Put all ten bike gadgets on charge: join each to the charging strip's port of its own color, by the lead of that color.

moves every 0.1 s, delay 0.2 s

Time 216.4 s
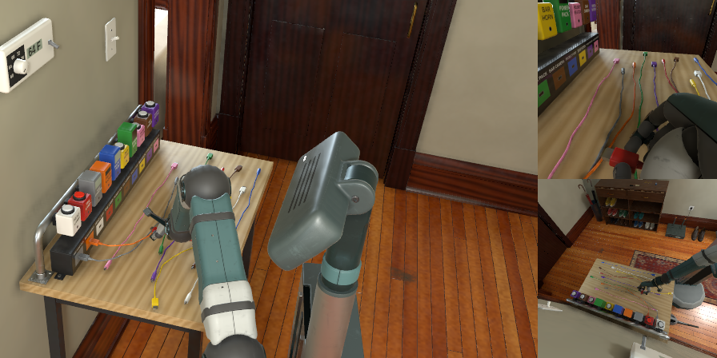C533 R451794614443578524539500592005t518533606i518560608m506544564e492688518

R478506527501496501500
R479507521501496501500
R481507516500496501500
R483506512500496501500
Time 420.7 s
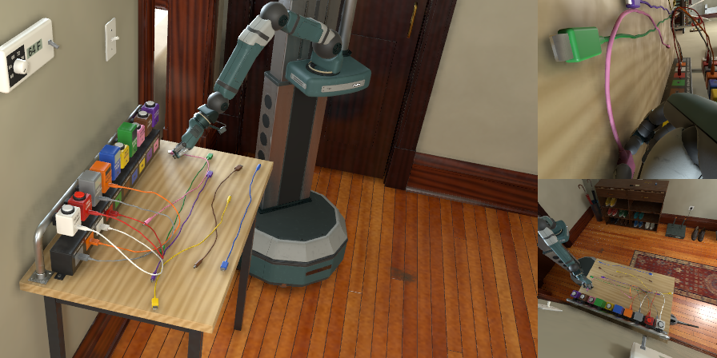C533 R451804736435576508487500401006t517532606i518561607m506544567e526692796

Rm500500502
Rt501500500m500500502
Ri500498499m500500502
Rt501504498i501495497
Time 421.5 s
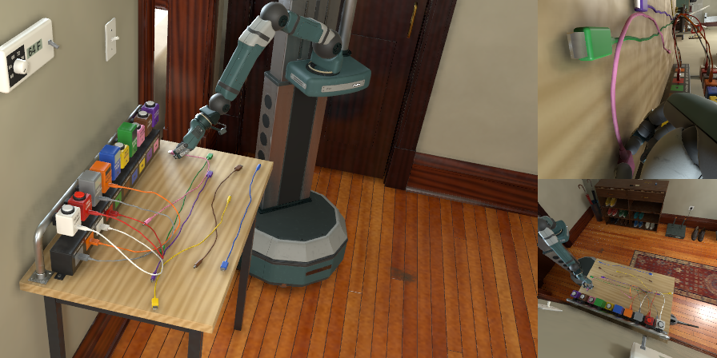C533 R451804736432573507489500401005t517533606i519561607m506544569e526693796

R498492498500501498500i502489495m500500497
R494486494498503496500t501509496i502491495m500500497
R490483490497505493500t500505498i501494497m500500497
R486484489497506492500t501504498i501495497m500501498
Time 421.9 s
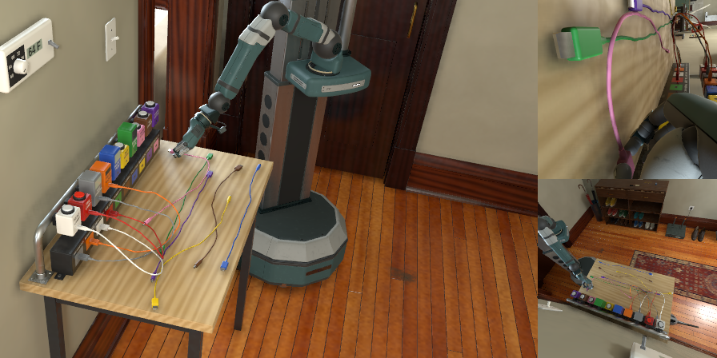C533 R451802735434574508488500401004t517533606i518560608m506544565e527692797

R484487491497506493500
R486493496498504496500
R488497500499502499500t500504498
R493499501
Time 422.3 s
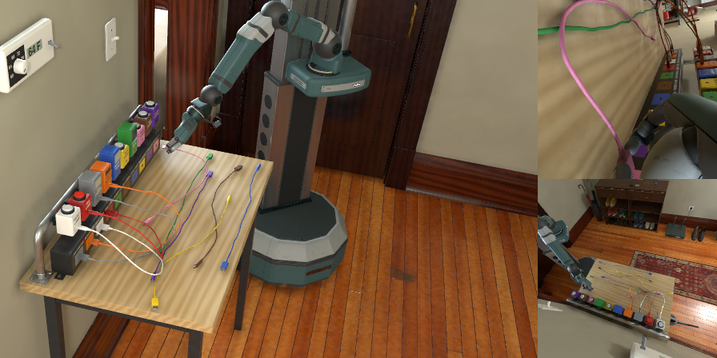C533 R445796731442581510480498402005t518532606i519560608m506545563e527691797

hold
hold
hold
R498501500500500501500
R495501500500499502500
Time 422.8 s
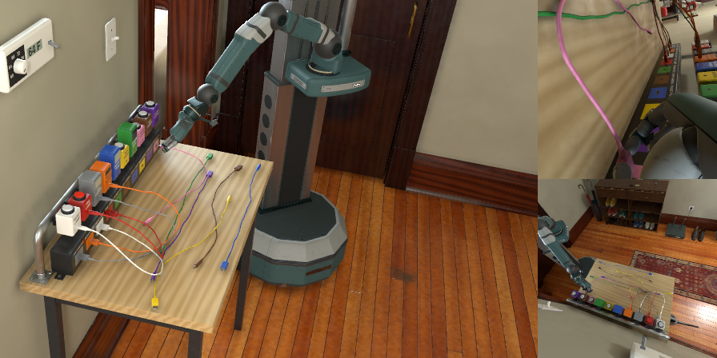C533 R443796731442581510479497402005t518533606i519560608m506545563e526692797

R494501501
R494500501501500501500
R495500501
R496500501500500501500
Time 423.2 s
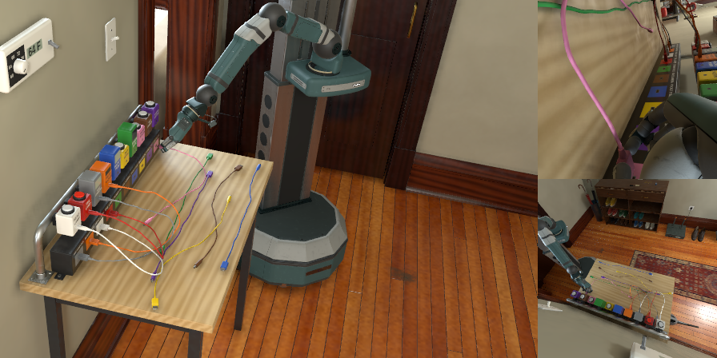C533 R441796731441580510480497402005t518533606i519560608m506545563e525693797

hold
Rt500505498i501493496
Rt500506498i501492496
Rt500507497
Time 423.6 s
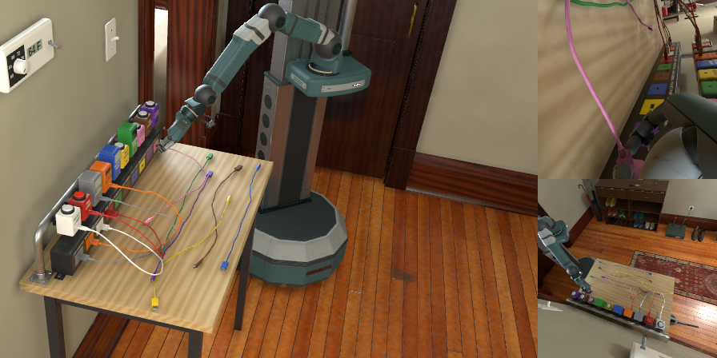C533 R440796731440579510480497402005t518533606i519560608m506545563e524694797

Rt500508497i502491495
Rt500509496i502490494
Rt500510496i502489494
Ri501489494
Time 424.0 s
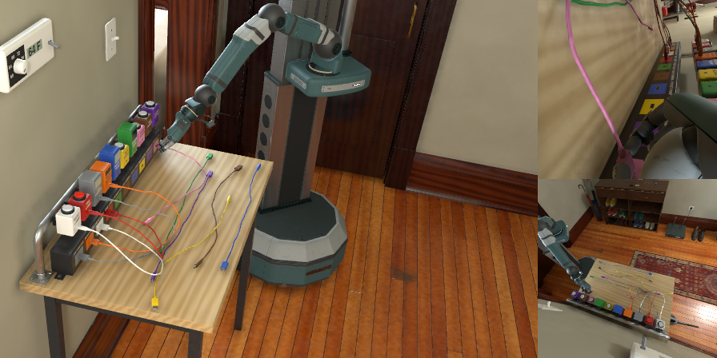C533 R440796732440579510480497402005t519533606i519560608m506545563e524694797

hold
hold
hold
hold
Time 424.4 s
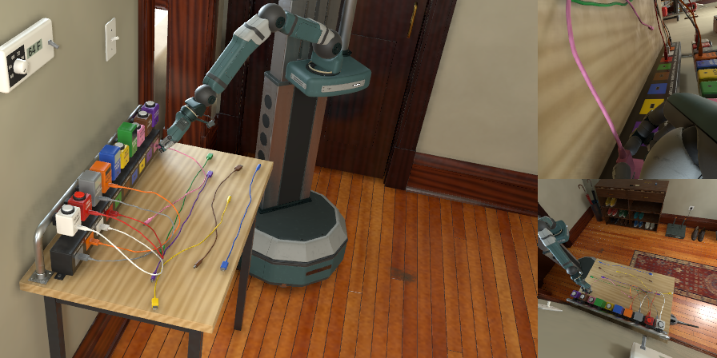C533 R440796732440579510480497402005t518532606i518560607m506545563e524694797

hold
hold
Rt500513494i503487493
Rt501520488i504481487m500500501
Rt502523486i504478484
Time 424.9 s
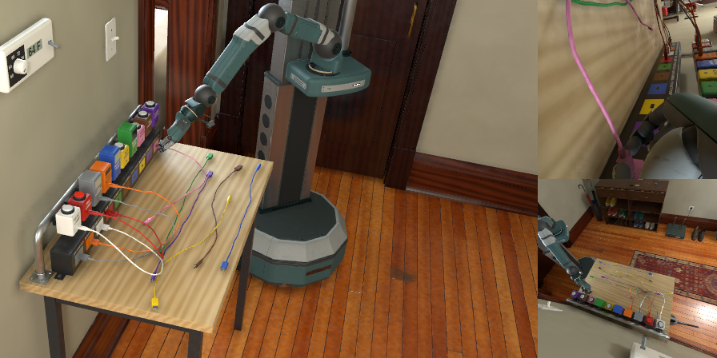C533 R440796731440579510480497402005t518532606i518560608m506545563e524694797

Rt502524485i503477483m500501500
Rt503524485
Rm500500499
hold
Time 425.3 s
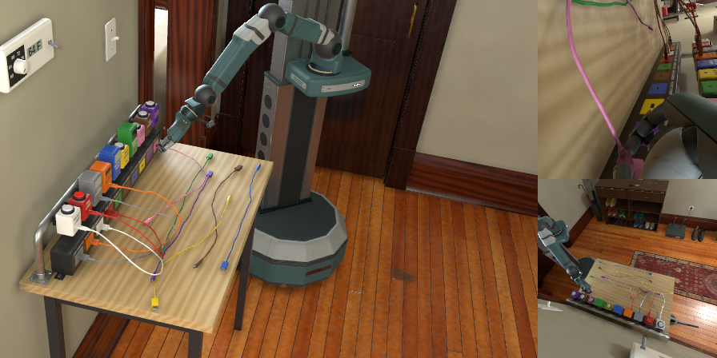C533 R440797732440579510480497402005t518533606i519560608m506545563e524694797

R498499500
hold
hold
R497500501
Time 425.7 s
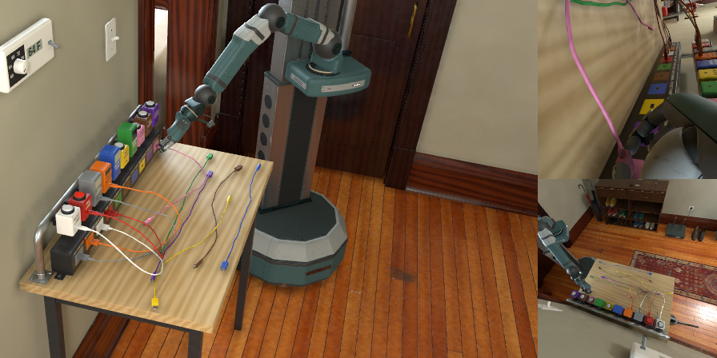C533 R440796731440579510480497402005t519533607i519560608m506545563e524694797

hold
R496500501
R496500501
R496500501
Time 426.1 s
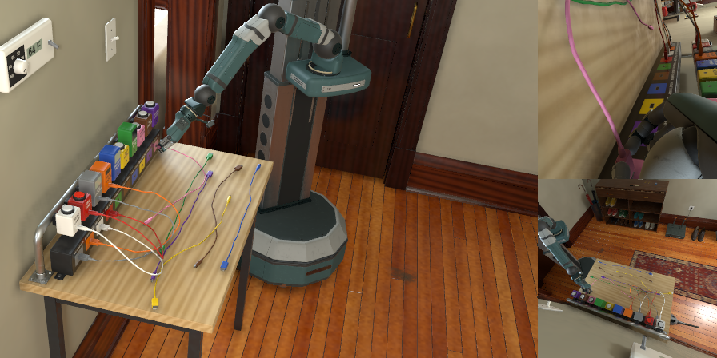C533 R440796731440579510480498402005t519533607i519560608m506545563e524694797

R495500501
R495500502500501500500
hold
R497500501
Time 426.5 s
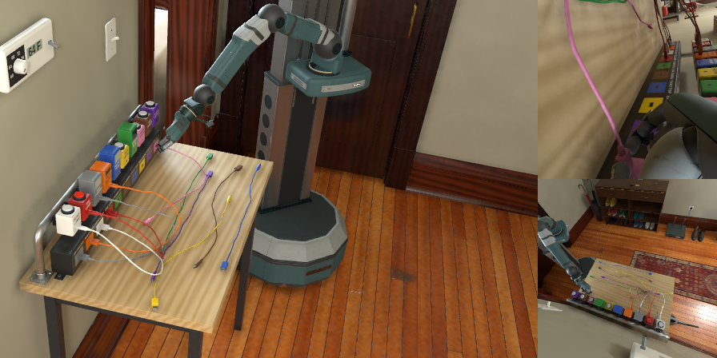C533 R439796731440579511480498402005t520533607i519560608m506545563e524695797

hold
hold
R498501501
hold
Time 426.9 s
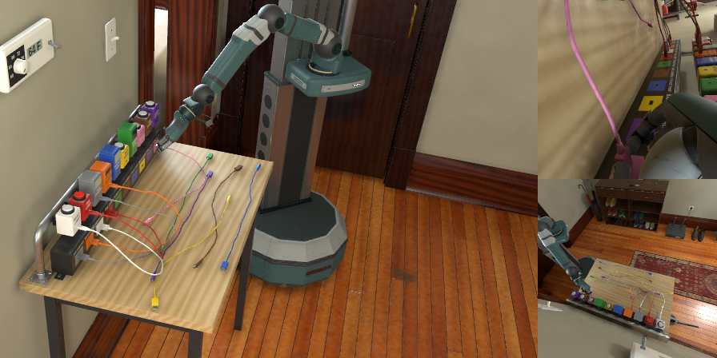C533 R438796732440579511479498402005t520533607i519560608m506545563e524695798

hold
hold
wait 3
R497501501
R495501502
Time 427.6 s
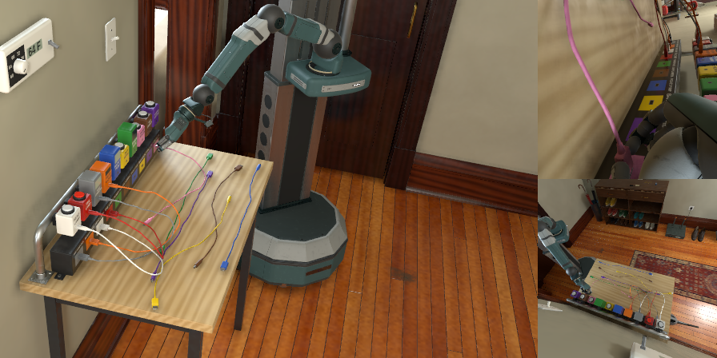C533 R438796732440579511479498402005t520533607i519560608m506545563e524695798

R493501503500501500500
R492501503
hold
Rt500524484
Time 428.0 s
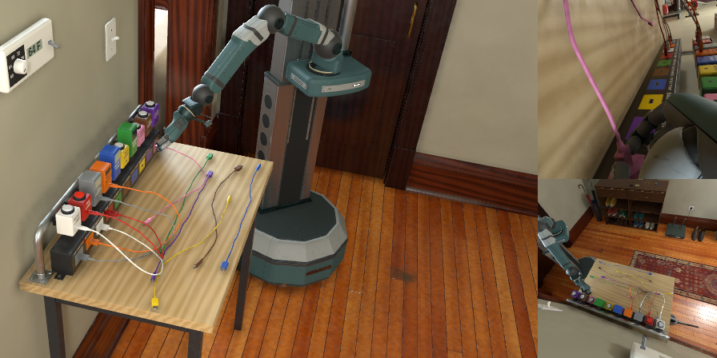C533 R437796732440579511479498402005t520533607i519560608m506545563e523695798

R498500501499501500500
hold
hold
R499500501t499519489i503481488
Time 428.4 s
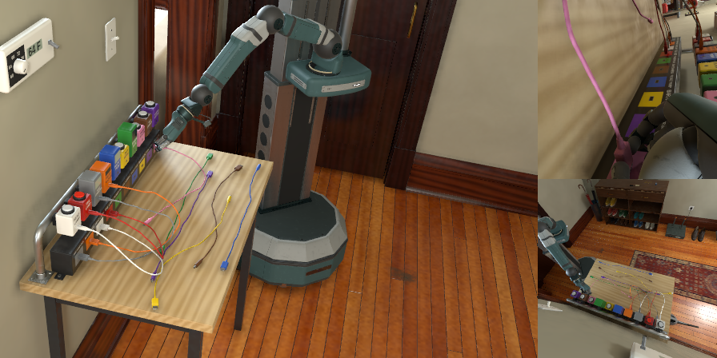C533 R437797732440579511479498402005t520533607i519560608m506545563e523696798

R500500500t499507497i501493497
R500501500t500499500i500501500
Rt500497500i499503500
R500501500t500495500i499505500
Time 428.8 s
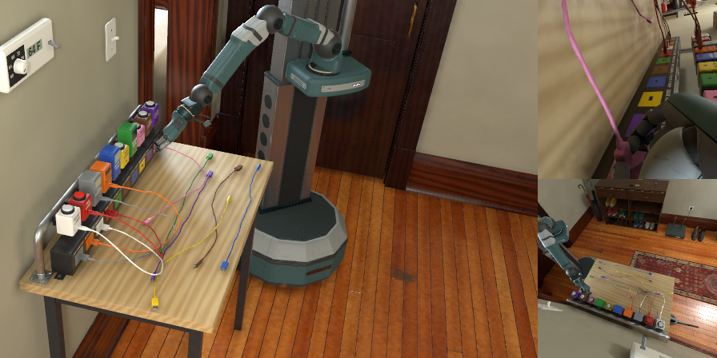C533 R437796732440579511478497402005t520533607i519560608m506545563e523696798

hold
Rm500499503
R501500500t499500500m500499507
Rt498500500m500498507
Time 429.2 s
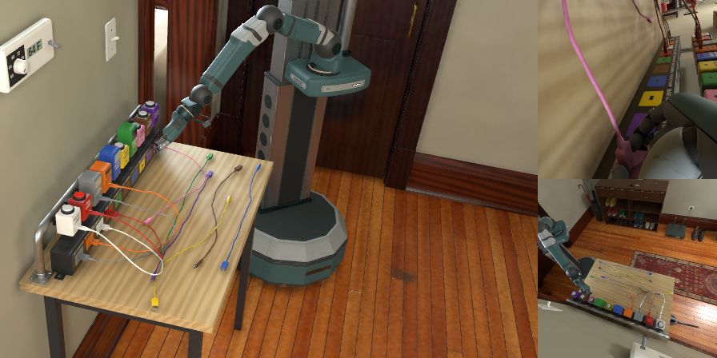C533 R436797732440579511478497402012t520528606i518565608m506545563e523696798

Rm500500506
Rm500500505
hold
hold
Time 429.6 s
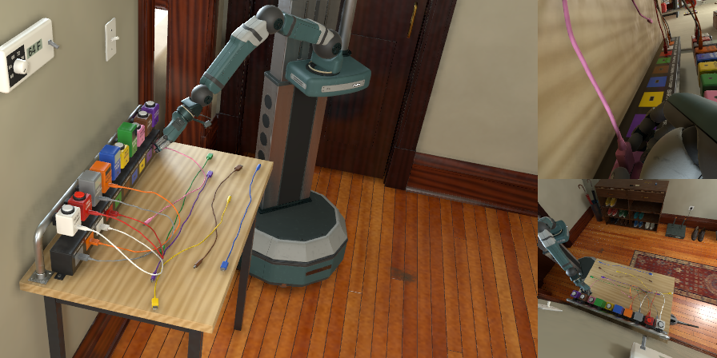C533 R437797732440579511478497402012t518528606i518565608m506543571e523696798

R503500500501499500500
R507501499m500500501
R510501497500499500500
R512500496500499500500
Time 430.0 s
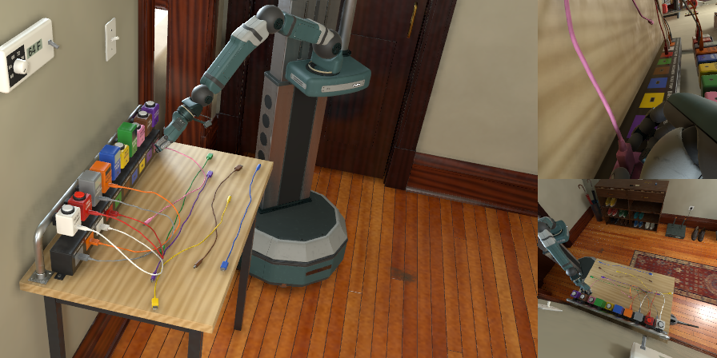C533 R438797732440579511479498402012t518528606i518565608m506543574e523696798

R512500497500499500500
R510500497500499500500
hold
hold
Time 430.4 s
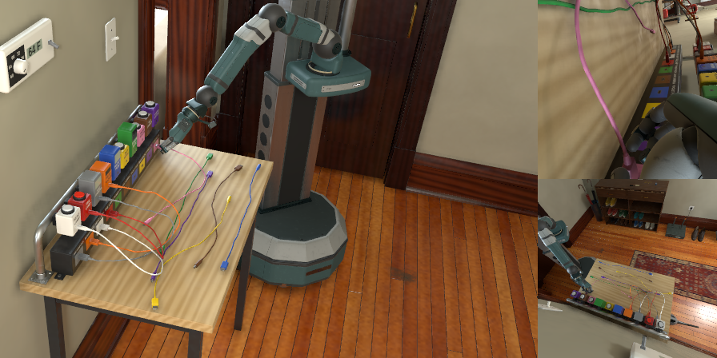C533 R442797731440579510481497402012t518528606i518565608m506543574e525694797

R500500500
hold
Rt500505500i500495500
R500500501
Ri500495500
R499500501t500502500i501496500
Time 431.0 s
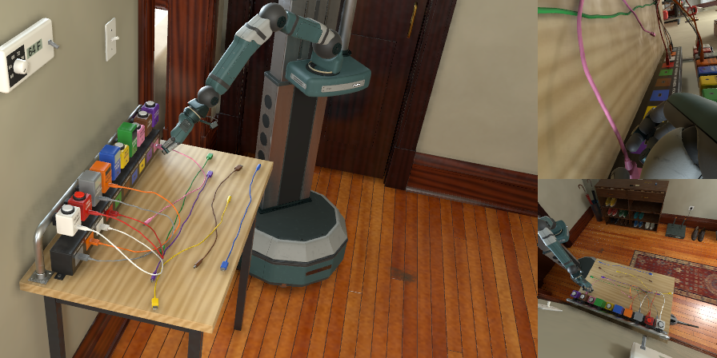C533 R443797731440579510481498402010t518529607i518564608m506543574e525693797

Rt500502500
Rt500502500i500499500
Rt500499499i500499499
Rt500503498i500495498m500500498
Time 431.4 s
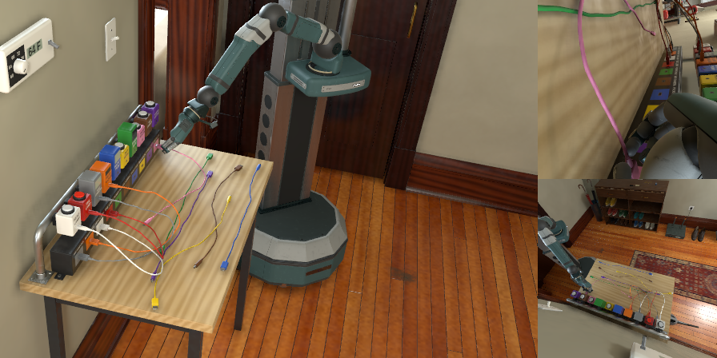C533 R443797731440579510481498402002t518534607i519558608m506543574e525694797

Rt500500499i500498499m500501500
Rt501504498i501496498m500500498
Rt500500501i500503501m500500501
hold
R498500500
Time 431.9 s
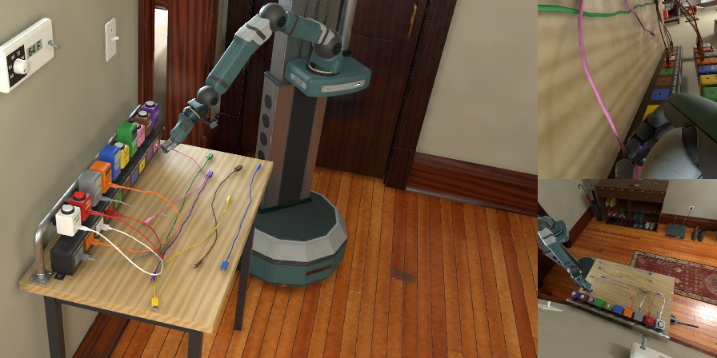C533 R443797731440579510481498402000t518536605i519555606m506543573e525694797

R495499500
R493499501500501500500
R493498501
R493498502t498500501i499500501
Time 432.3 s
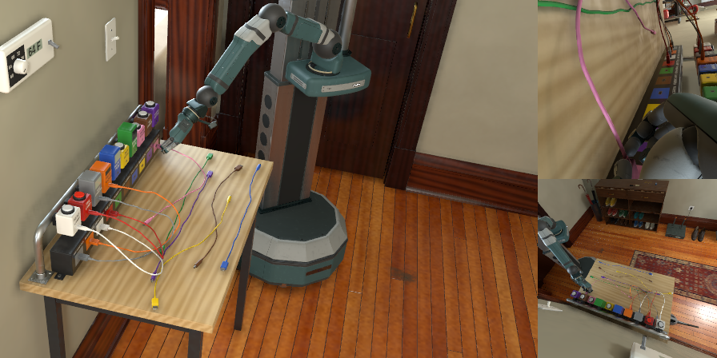C533 R442797731440579510481498402000t519536606i519558607m506543574e525694797

R493499501t497500501
R494499501
R495499501t498501500i500499500
R499499500t498502499i500498499m500500498
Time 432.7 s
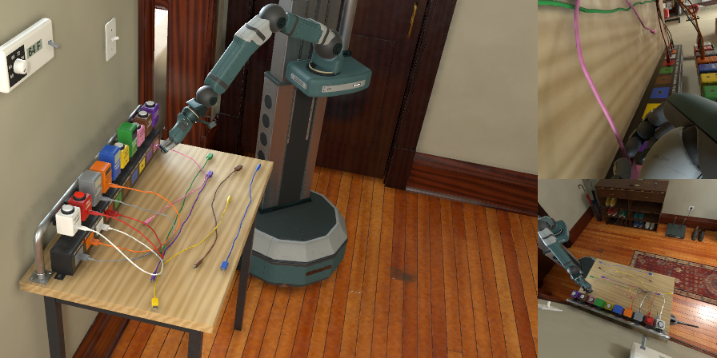C533 R442797731440579510481498402000t520536606i519558607m506543574e525694797

R504500499t498504498i500497499m500500497
R504500498500499500500m500500497
R503500498t499502500i500498500m500500497
R503500498t500501500i500499500m500500497
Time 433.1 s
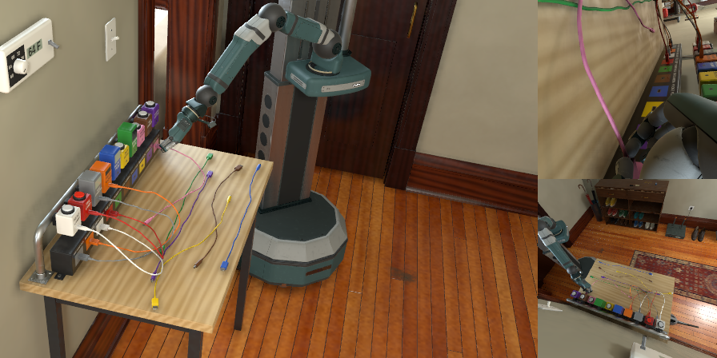C533 R441797731440579510480498402000t518538605i519557606m507543572e525694797

Rm500500497
R501499499
R499499500
R497500500m500500501
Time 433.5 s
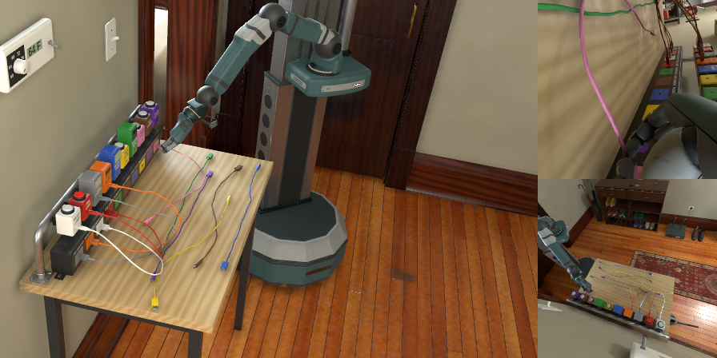C533 R442797731440579510481498402000t517538606i519556607m507544568e525694797

R495500501500501500500t500500501m500500502
R494500502i500501501
R493499503500501500500m500500502
R493499502m500500502
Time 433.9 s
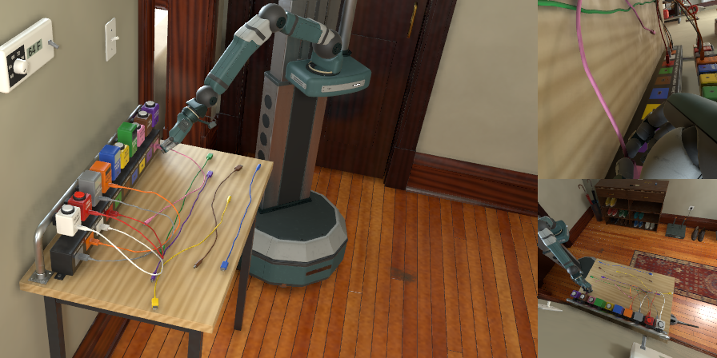C533 R441797731440579510481498402000t518538606i519556607m507543569e525694797

R493499501t498499500
R492500501499501500500m500500501
Rm500500501
hold
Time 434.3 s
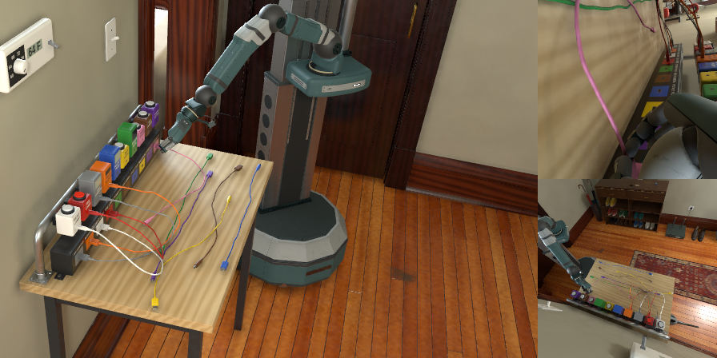C533 R441797731440579511480498402000t520538605i519557607m507543571e525695797

R495500501t498500501
R497500500500500500500t498501501i500499501m500500499
R500501500
R504501498500499500500m500500498
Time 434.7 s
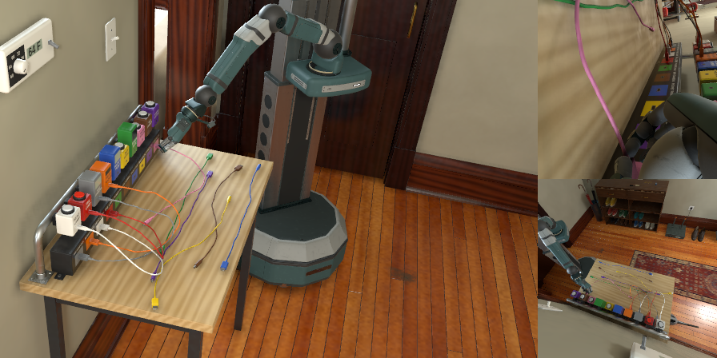C533 R441797731440579510480498402000t520538605i519556606m507543572e524695797

hold
R502500499t499500500
R502500498i499500500m500500501
hold
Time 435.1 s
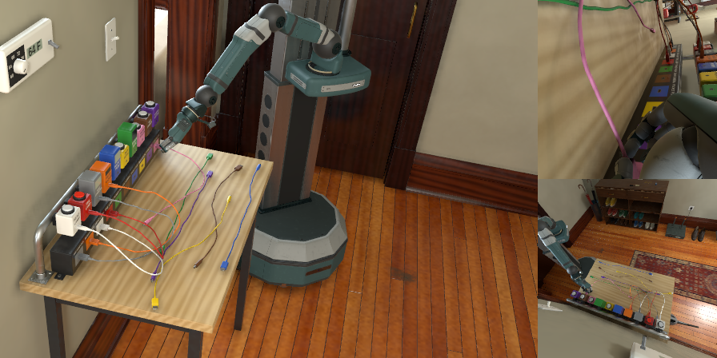C533 R441797731440579510481498402000t518538606i519556607m507543570e525694797

hold
Rt500498500i500503500m500500501
Rt500493501i499509500m500500502
Rt499489500i498512500
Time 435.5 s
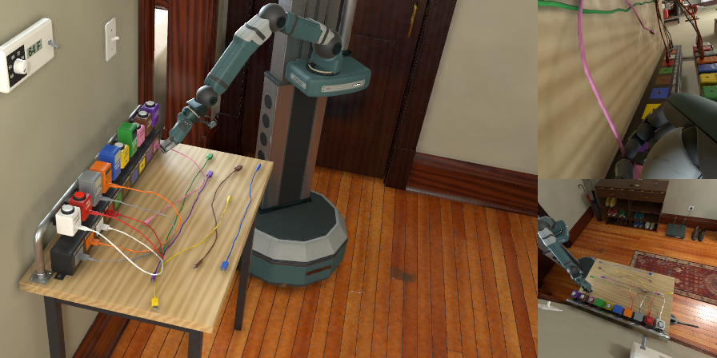C533 R442797731440579510481498402000t518536606i519556607m507543571e525694797

R500500501t500490500i499510500m499500502
Rm499500502
R499500502t500498500i500502500
R499500501
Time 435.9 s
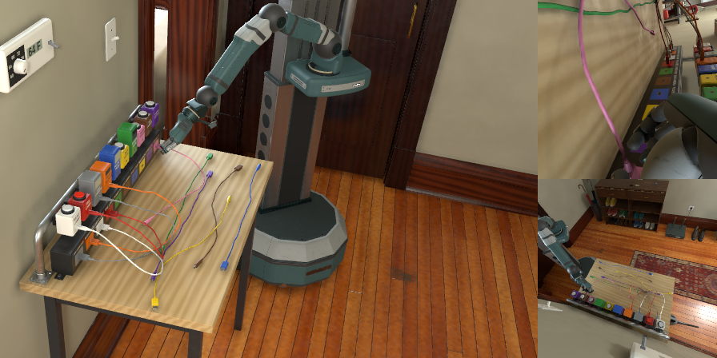C533 R442797731440579510481498402015t517526607i517569607m506543573e525694797

R500499500
R504494499
R509489498499499500500
R519480496498500499500
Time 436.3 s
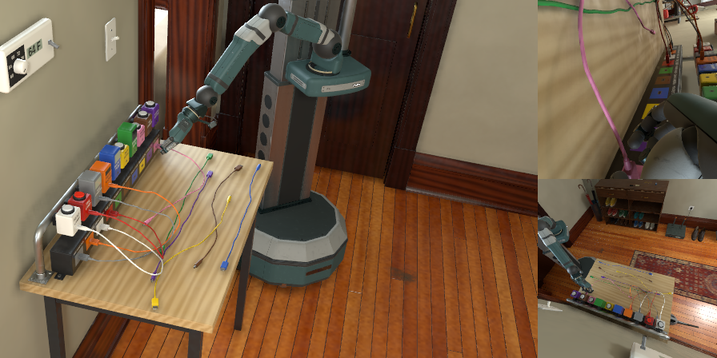C533 R442797731440579510481498402017t517525607i517570607m506543574e525694797

R527475494496502496500
R533478492489508490500
R536485491483514485500
R536491490481517481500
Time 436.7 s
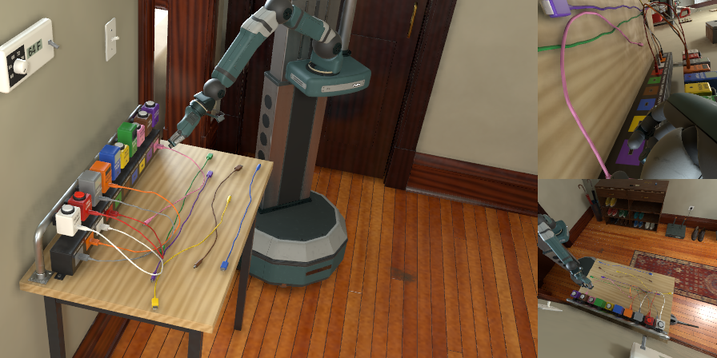C533 R451789729443582507479494402017t517525607i517570607m506543574e530686798

R535493490480518480500
R532496491480519480500
R529499492480519480500
R525502492481519480500
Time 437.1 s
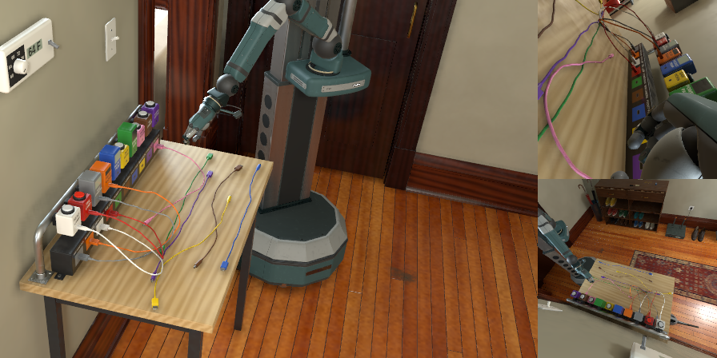C533 R466785725467594494452478415017t517525607i517570607m506543574e536679799

R522505493481519480500
R520507493481520480500
R519509494481520480500
R517510494482520480500
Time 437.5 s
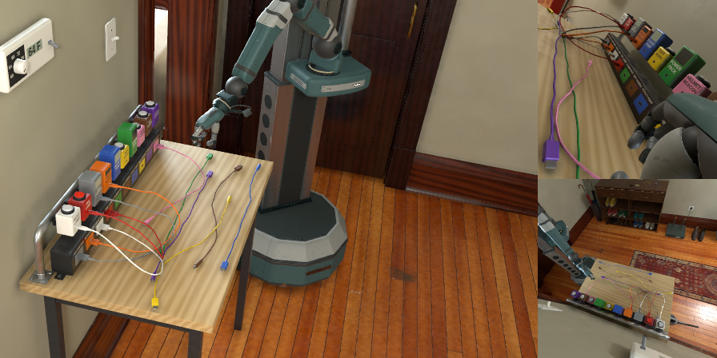C533 R477787722491596474425476438017t517525607i517570607m506543574e539676799

R515511495483519480500
R513511496484518482500
R510511497486515485500
R507507497490511489500
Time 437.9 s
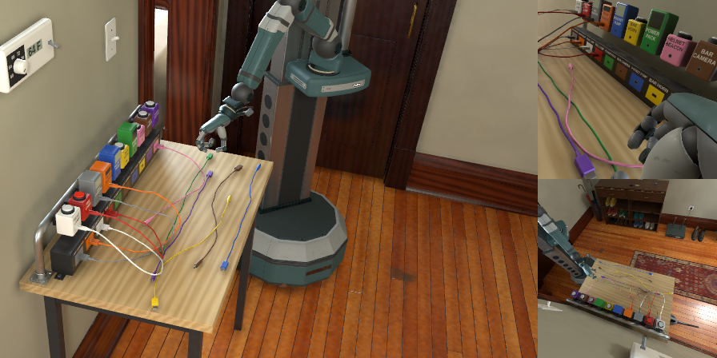C533 R484790719508587452406490467017t517525607i517570607m506543574e540678797

R504505498494507493500
R502502499497503497500
R501501500499501499500
hold
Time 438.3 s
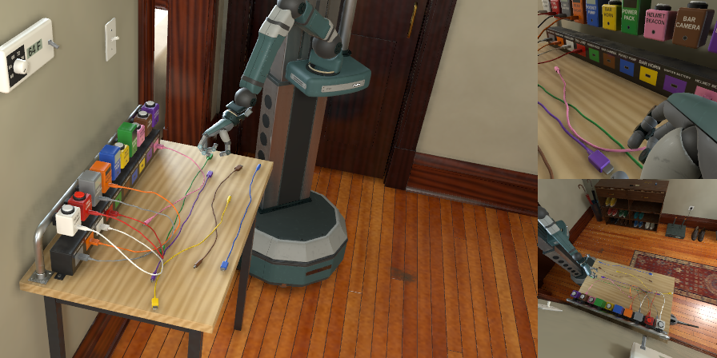C533 R487793718512579440402500481017t517525607i517570607m506543574e540680795

hold
R498502494
R496505486500499500500
R494510475500498500500
R493514470500497500500
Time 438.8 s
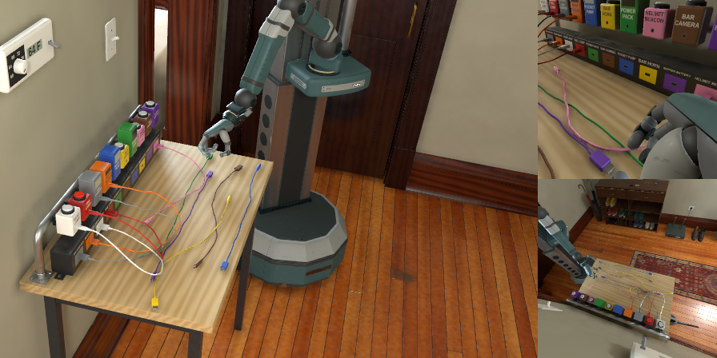C533 R487793717512579439402501481017t517525607i517570607m506543574e539680794

R494519476
R497521488
R501517496
R504510498500499500500
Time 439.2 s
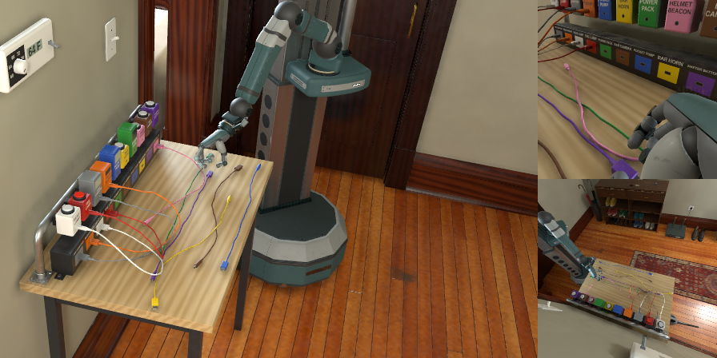C533 R485799706514579440402501478017t517525607i517570607m506543574e538689789

R506505498
R508502499500499501500
R508503499500499500500
R506505499500499500500
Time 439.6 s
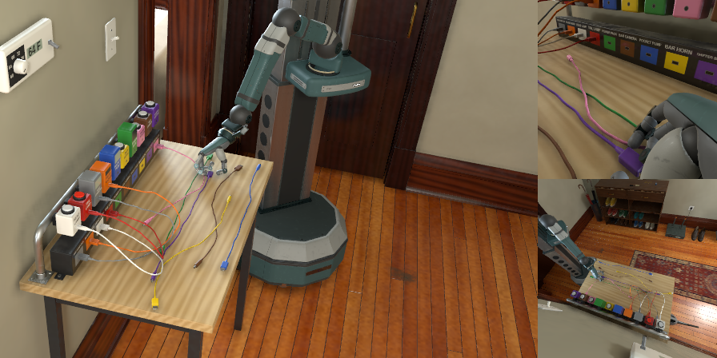C533 R486804705515579440403501477017t517525607i517570607m506543574e537693786

R504505499m501501501
hold
hold
R501502499
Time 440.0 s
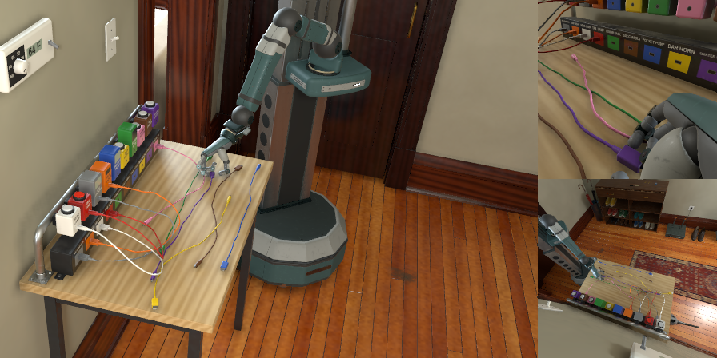C533 R488805705515579440403500476017t517525607i517570607m506543573e538693786

Rm500500501
Rt500499500
hold
hold
